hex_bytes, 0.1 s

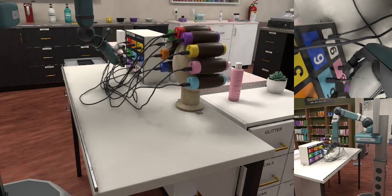R -98 245 1221, 68 7 73, 13 97 -22, 12, tips 17 28 106, 18 66 108, 6 44 74. Camera 370, 1 36 93, 100 -2 0

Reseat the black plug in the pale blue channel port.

7F2823846800800800E17800800800800800800800800800
